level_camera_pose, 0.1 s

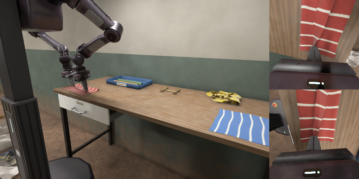R -353 313 1097, 11 98 17, 54 -20 82, 2. L -508 323 1258, 11 98 17, -54 21 -81, 2. Base. Camera 1202, 0 28 96, 100 0 0
R412578524511598517554480582002 L373581565511598517446521419002 B500500500

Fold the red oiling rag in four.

R410580523511598517554480582000 L372582563512598517446521419000
